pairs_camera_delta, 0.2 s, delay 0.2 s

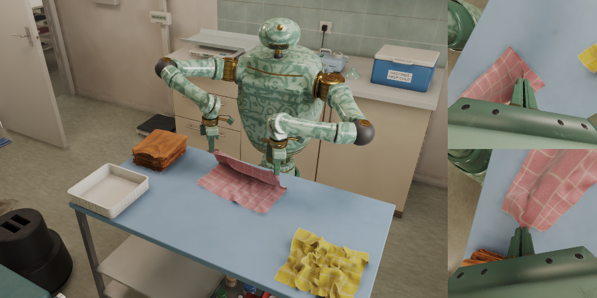R -52 -2 1674, 2 85 52, 19 51 -84, 2. L 204 86 1509, 2 84 53, -2 54 -84, 2. Base. Camera 1001, -2 -85 -52

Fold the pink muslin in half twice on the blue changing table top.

R: position x=-21 y=+37 z=-13 rotation rx=+0.1 ry=+0.5 rz=+0.6 grip=-1 | L: position x=-22 y=+40 z=-15 rotation rx=-0.4 ry=-3.2 rz=-1.8 grip=+1
